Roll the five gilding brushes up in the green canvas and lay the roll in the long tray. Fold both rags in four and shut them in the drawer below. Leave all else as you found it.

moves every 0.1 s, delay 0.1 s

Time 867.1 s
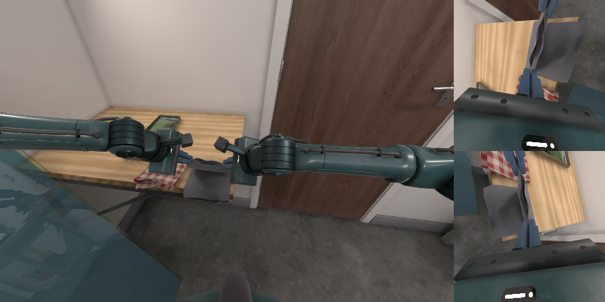C538 R501587347456564563511434574003e599549300 L474588352536573558489565425003e389524288 E502538

R498513489506500499500 L498513489506500499500
R498513489506500499500 L498513489506500499500
R498513489506500499500 L499513490506500499500
R498513490506500499500 L499513491506500499500
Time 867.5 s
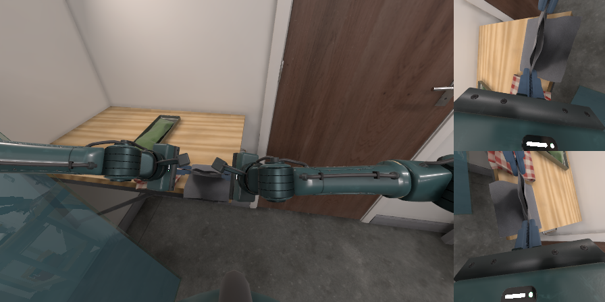C538 R500593343457559568510428568003e598555299 L473593347537567564490572431003e386532286 E502538

R499514491506500499500 L499514491507500499500
R499515492506500499500 L498514492507500499500
R499514492506500499500 L499514492506500499500
R499512494505500500500 L499512494505500499500
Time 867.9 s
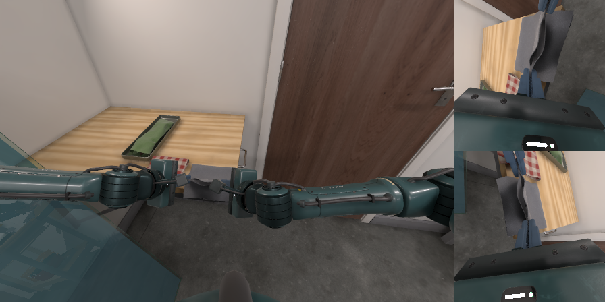C538 R500599339457553573509422562003e597562297 L472599344538560570492578438003e384540284 E502538

R499508496504500500500 L500508496504500499500
R500504498 L500504498
R500502499
hold
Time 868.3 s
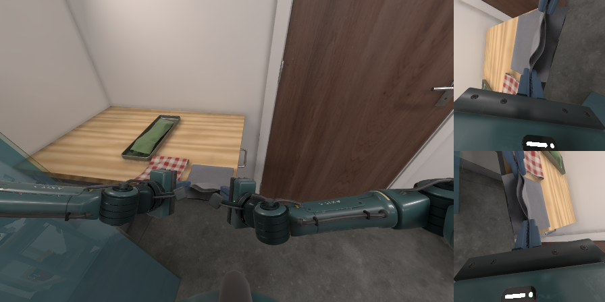C538 R500602337457550576509419558003e597564297 L472602342539556573492581442003e384543284 E502538

hold
hold
R500500500500500500510 L500500500500500501510
R500500500500500500506 L500501500500500501506
R500501500
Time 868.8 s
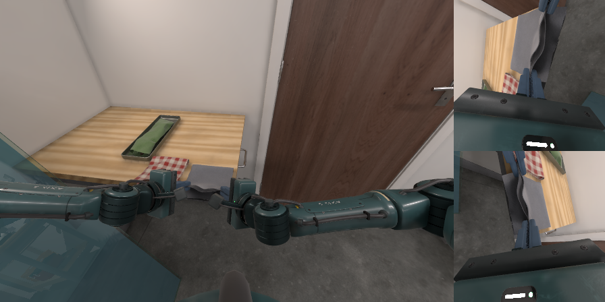C538 R500602337457550576509419558011e597564297 L472602342538557573492581441012e384543284 E502538

hold
R500501499500500500515 L500500499500500500515
R500501498 L499501498
R501501496500500500511 L498501496500500500510
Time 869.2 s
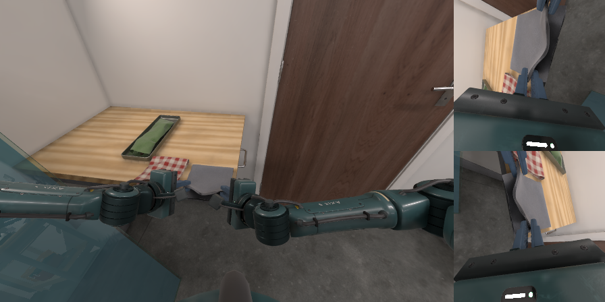C538 R500602337457550576509419558017e597565296 L472602342538557573492581441018e384543284 E502538

R503500493 L497501493
R504499490 L496499490
R505499490 L495499490
R506499490500500500504 L494498490500500500504
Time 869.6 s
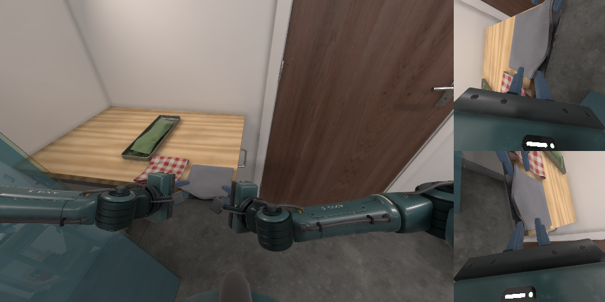C538 R501602334457550576509419558024e599565295 L471602339538557573492581441023e382544281 E502538

R505498490 L495498490e494497492
R505498490 L495498490e494497492
R505498490 L495498490e494499491
R504499491 L495499491e494500491
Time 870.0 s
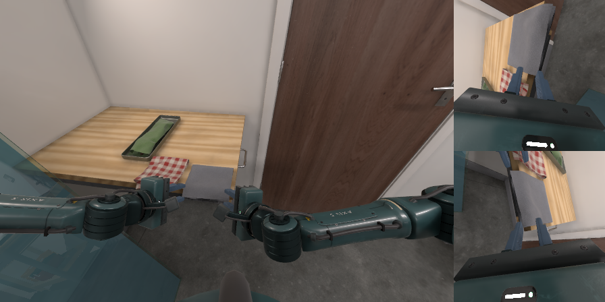C538 R503602330457550576509419558028e601566294 L469601335538557573492581441027e379543277 E502538

R503498493 L497498493e495500493
R502499496500500500503 L498499496500500500503e497499496
L499500498
hold
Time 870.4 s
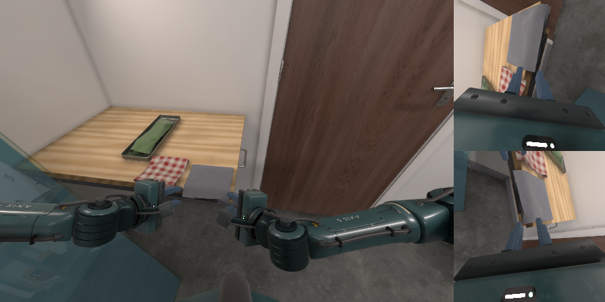C538 R504601327457550576509419558031e602566293 L467601332538557573492581442030e378543275 E502538

hold
R500500500
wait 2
R500502500 L500501500
R500507500e500505502 L500507500e500507499
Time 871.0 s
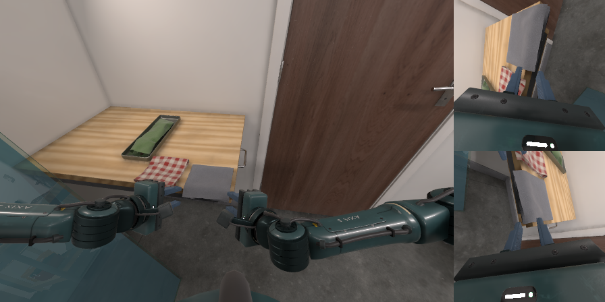C538 R504601327457550576509419558031e602566293 L467601332538557573492581442030e378543275 E502538

R500516500e500513502 L500516500e500516499
R500523500e500521501 L500523500e500523500
R500527500e500525499 L500527501e500525500
R500527500e500525499 L500527500e501524501
